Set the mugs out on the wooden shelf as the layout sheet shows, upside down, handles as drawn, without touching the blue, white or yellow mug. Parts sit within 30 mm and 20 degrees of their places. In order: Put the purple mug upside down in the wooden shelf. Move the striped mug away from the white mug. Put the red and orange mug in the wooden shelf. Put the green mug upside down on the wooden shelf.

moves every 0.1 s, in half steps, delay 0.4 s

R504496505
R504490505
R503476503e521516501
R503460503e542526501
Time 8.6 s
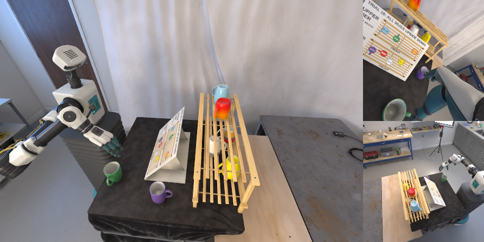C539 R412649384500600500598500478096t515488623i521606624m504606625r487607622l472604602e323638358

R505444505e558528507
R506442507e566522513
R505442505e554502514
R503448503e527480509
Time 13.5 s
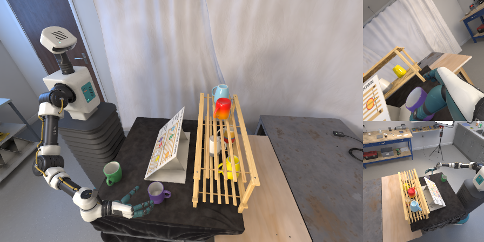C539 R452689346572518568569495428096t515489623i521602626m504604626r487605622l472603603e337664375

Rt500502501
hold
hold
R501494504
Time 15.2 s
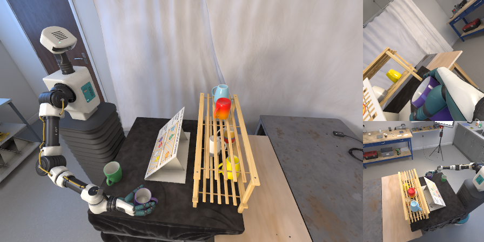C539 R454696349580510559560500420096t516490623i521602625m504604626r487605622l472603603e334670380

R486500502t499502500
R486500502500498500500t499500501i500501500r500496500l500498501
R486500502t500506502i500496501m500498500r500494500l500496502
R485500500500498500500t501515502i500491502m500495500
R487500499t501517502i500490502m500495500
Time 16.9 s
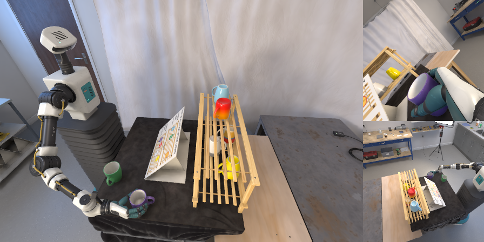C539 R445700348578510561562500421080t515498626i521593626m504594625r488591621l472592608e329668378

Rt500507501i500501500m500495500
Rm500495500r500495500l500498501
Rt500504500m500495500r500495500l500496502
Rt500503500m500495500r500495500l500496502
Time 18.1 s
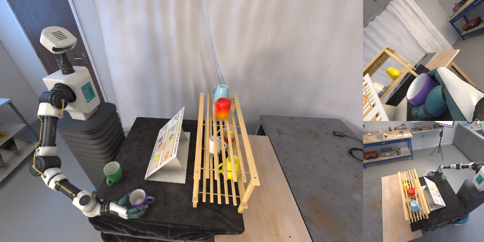C539 R445701348578510561562500421080t515501625i521603625m504591625r488592622l473590609e329668378

Rt501527498i499487503m500493499
R499494502t502537495i499483503m501489499r500499500l500501500
R501478502t502535495r500496500
R501458502t502536494i500485502m500487498r500495500l500498501
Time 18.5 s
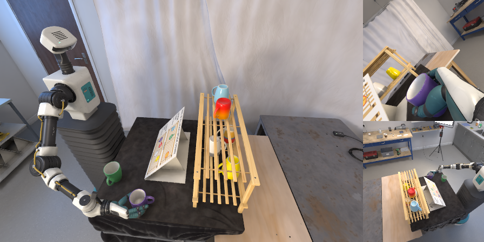C539 R445701348578510561562500421077t515503625i521602625m504588625r487589621l473591608e329668378

R501436502t504536494r500495500l500499500
R499428504498498501500l500498501
R500446506i500487502m501490499r500499500l500498501
Ri500488502r500501500l499499500
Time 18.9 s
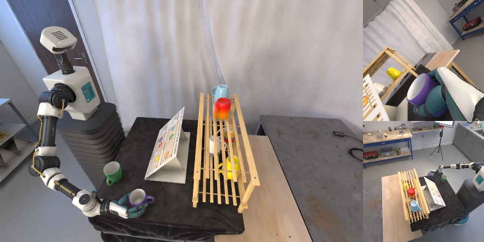C539 R445698348578510561562500421071t514506625i520596627m504587625r487589621l473592608e329668377

hold
Rr500498500
Rm500489498r500496500l500501500
hold
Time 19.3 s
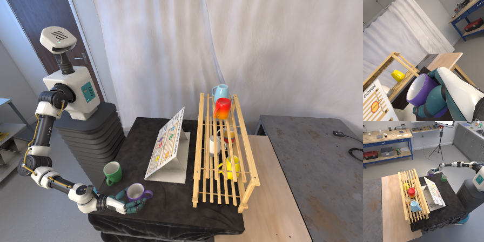C539 R445688349578511562562500422070t514505624i521595627m504586625r487588621l473590609e324661373

R499494502r500499500
R498494501
hold
hold
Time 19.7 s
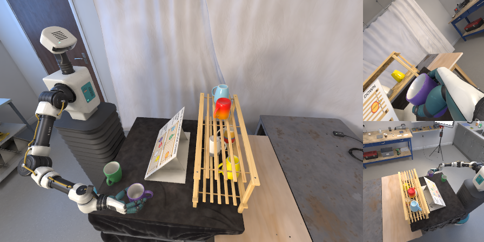C539 R445688348578511562562500422070t516505624i520595627m504586625r487588621l473589609e324661373

hold
E507501
E529503
E560506
E594510
E620513
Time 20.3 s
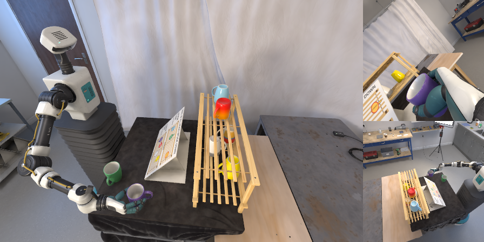C539 R445688348578511562562500422070t515506624i520595627m503586625r487588621l473590609e324661373

E636515
E639515
E628514
E605511
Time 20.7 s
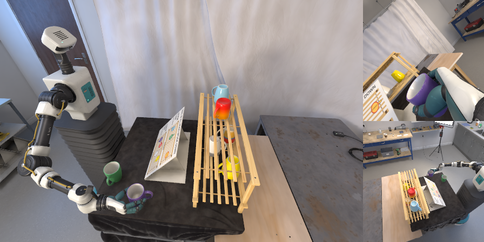C539 R445688348578511562562500422070t515506624i520595627m503586625r487588621l473590609e324661373

Rt501537494i500489501r501498500l499499500 E572507
hold
hold
hold
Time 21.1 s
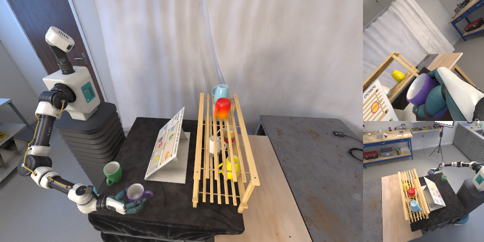C539 R445688348578511562562500422070t515506624i520595627m503586625r487588621l473590609e324661373

hold
hold
Rm501490499r500499500l499501500
hold
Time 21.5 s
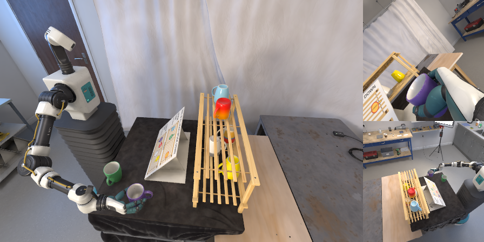C539 R445688348578511562562500422071t515505624i520596627m503586625r488588621l472589609e324661373

R513480501507502496500
R538452501518504487500
R559428503528504480500t504537495i501489502r499497500l500499500
R566420504532502479500
R564420504532502479500
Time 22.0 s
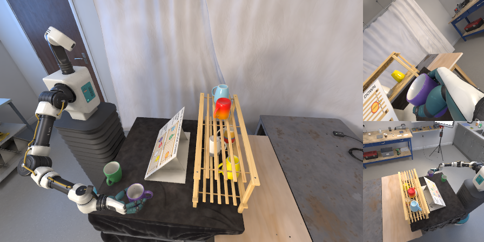C539 R445688348578511562562500422071t513505624i520596627m504586625r488588621l472590609e324661373

R562418505531500477500t504537494i500490501l500502500
R561416510531498477500
R559414514532498479500t505537494l501499500
R558412518532498479500r500498500l500497501
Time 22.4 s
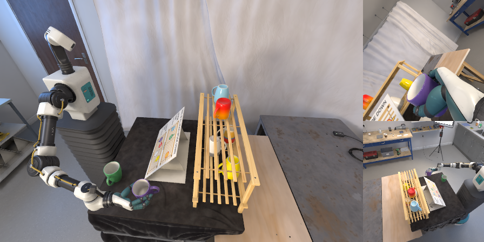C539 R456675348579490560561507421070t513506624i521595627m504586625r487589621l472590609e333665375

R558412521532496479500
R558410524532494479500r501500500l499500500
R558412529532494479500
R558412535532496481500
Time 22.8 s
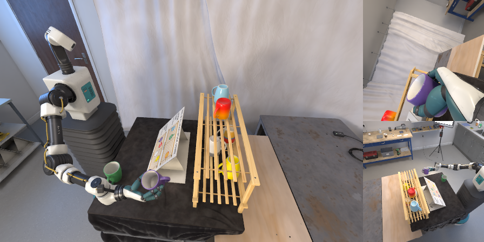C539 R469657349575464556564515424071t514506624i521597627m504586625r487588621l472591609e347667379

R558414541532498481500r500498500
R557414548534500480500
R554416553534502480500
R550418558534504483500
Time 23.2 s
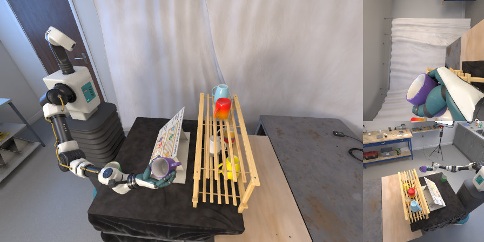C539 R482639353565440547570522432071t515505624i521597627m504586625r487588621l472589609e361666384

R543424559534508486500
R531426556534512486500
R521426552535514487500
R510428544534514489500t501537495r500499500
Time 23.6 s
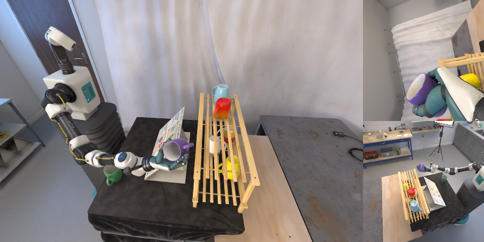C539 R494621361555422530574527438071t515505624i521597627m504586625r487588621l472589609e376664393

R502428538535514487500
R496428530534514486500
R493426527534512486500
R492426523534510486500
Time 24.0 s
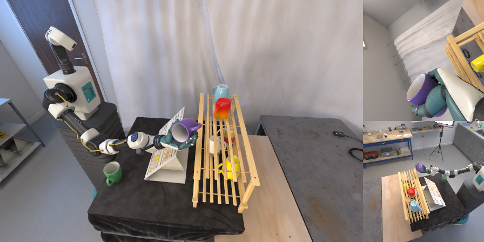C539 R501606371547412505572535440071t516505624i521597627m504586625r487588621l472590609e387662406

R492424520535508484500
R490422518537506483500
R490424518535504484500
R493426518534504483500
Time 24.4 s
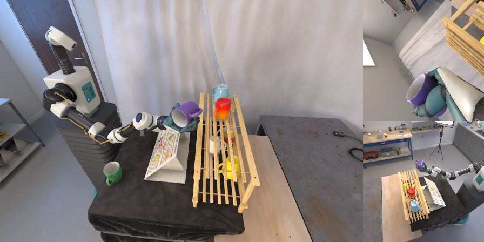C539 R501592376538410479570543443071t515505625i521597627m504586625r487588621l472590609e396658416

R496428521534504483500
R499430524535504484500
R500432528537504486500
R499436535537506486500
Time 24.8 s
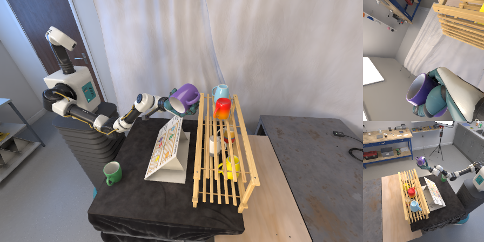C539 R500578379526415454573549452071t515505625i521597627m504586625r487588621l472590609e404648424

R495436542537506486500
R489438554537508489500
R483440562535514490500
R483456554527512493500t502537494i499490502m501489499l499501500
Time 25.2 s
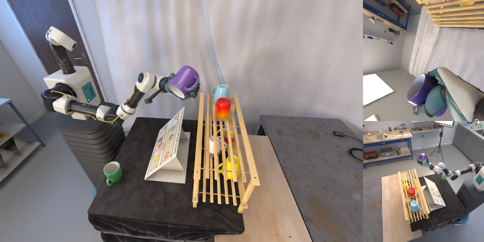C539 R499565382515427433577551462071t515505625i521597627m504586625r487588621l472590609e410632430

R487476530514506497500
hold
R499496499r500496500l500499500
hold
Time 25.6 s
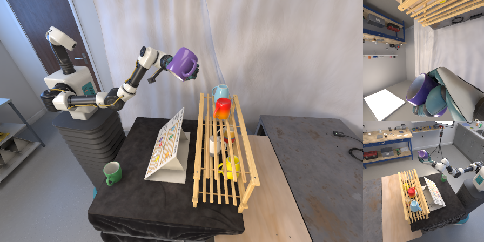C539 R498554392504447416579554470071t515505625i521597627m504586625r487588621l472590609e413609439

hold
Ri499489502l500501500 B499502498
B495506492
B490513484
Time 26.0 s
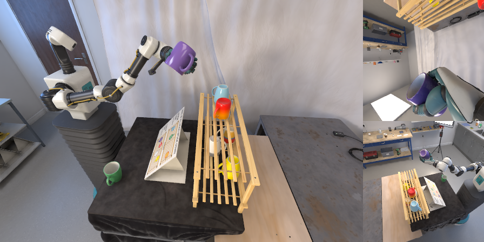C539 R496551395501452412579555471070t516507625i521597627m505587626r487589621l472591609e412602441

Rt501535495l501497501 B485521476
B481528468
B477533461
B474538455
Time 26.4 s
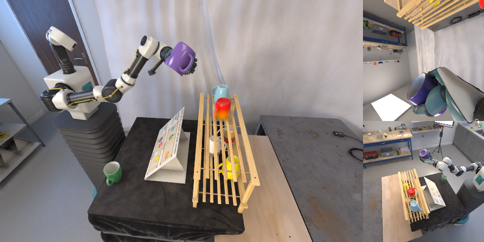C539 R496552394501452412578555471070t516507625i521597627m505587626r487589621l472592608e411602442

B472541452
Rt499536494l500499500 B471543449
B470545447
B470545448
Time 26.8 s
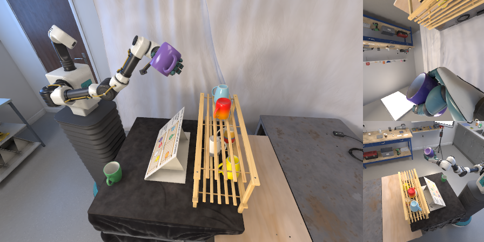C539 R481551393492452413575554463070t516507625i521597627m505587626r487589621l472590609e401602448

B471543450
B473540453
B475536457
B478531463
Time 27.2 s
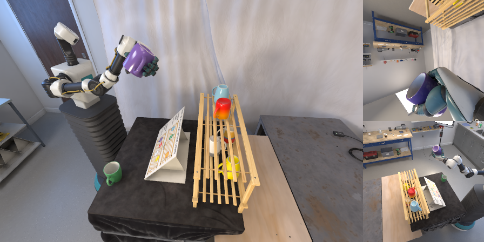C539 R457551393479452415569555452070t516507625i521597627m505587626r487588622l472590609e387602460

B482526470
B487519477
Rt497536494i500489502r501497500 B492512486
B496505494
